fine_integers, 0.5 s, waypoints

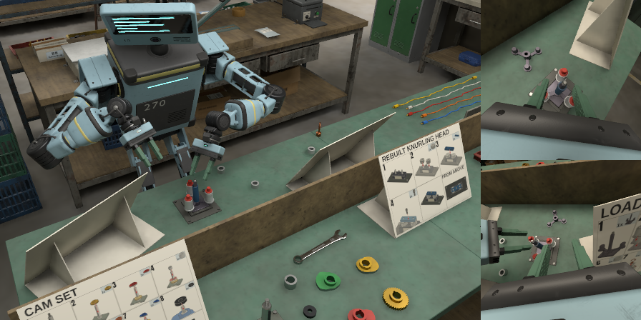R 480 -203 246, 67 22 -71, 32 -95 0, 42. L 518 -55 147, 35 -59 -73, -86 -52 1, 46. Base. Camera 1640 -552 1130, -69 41 -60, 51 86 0
48022,-20328,24564,-27568,-4508,-11469,4222,51756,-5532,14708,22828,-12831,9074,4635,0,0,0

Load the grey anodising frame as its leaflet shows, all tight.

48033,-24908,33145,-28113,-2991,-11732,4222,62024,-4939,14087,24112,-11045,9716,4635,-16,2,0
